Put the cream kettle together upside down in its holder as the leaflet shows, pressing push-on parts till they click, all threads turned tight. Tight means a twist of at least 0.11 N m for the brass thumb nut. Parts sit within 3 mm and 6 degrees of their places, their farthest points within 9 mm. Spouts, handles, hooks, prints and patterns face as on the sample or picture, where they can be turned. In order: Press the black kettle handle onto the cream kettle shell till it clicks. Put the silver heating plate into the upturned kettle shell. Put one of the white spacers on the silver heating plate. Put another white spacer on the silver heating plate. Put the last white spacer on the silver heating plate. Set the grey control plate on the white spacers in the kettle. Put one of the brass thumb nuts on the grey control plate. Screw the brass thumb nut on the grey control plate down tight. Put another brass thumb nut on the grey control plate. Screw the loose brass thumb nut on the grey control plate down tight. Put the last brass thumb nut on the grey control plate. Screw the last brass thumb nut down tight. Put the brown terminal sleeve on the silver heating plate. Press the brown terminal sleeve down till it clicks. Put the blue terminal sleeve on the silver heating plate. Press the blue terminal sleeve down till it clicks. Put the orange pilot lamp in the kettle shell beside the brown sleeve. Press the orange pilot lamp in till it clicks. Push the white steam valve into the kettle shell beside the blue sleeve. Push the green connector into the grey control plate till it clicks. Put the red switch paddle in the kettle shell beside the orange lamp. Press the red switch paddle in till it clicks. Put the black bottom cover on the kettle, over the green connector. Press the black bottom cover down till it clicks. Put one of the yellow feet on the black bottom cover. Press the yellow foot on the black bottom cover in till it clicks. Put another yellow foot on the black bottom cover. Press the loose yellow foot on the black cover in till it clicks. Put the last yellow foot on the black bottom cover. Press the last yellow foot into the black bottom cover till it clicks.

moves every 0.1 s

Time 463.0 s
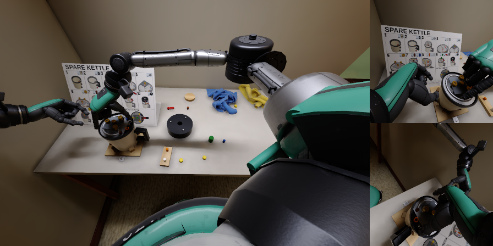C550 R436592327500600500410500457067t515492624i515604624m506543574r490541566l479539560e539537334 L402596332571570505506501400022t515479624i515428625m506457574r490460566l479461560e390563225 E468548

R520490519500503500500t500516501i500489501e521493501
R528492526500504500500t500512500i500488501e526494501
R535495532500506500500t500510500i500489500e531497500
R539497536500506500500t500512500i500488500e534500498
R540497538500506500500t500514500i500489500e534500496
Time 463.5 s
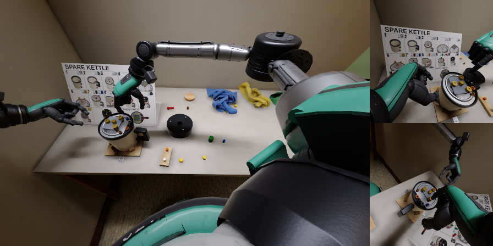C550 R452589342500600501406500465036t515513625i515584626m506543574r490541566l479539560e553535334 L402596332571570505506501400022t515479624i515428625m506457574r490460566l479461560e390563225 E468548

R541499539500506500500t500511500i500489500e531500495
R541501538499507500500t500498500i500499500e529501494
R541501538499507500500t501513497i502484497m500500499r500500498l500500499e525501494
R540503537500506499500t499500500i500497500m500501500r500499500l501500500e521502494
R540507537500506499500t500501500i500497500l501500500e518503494
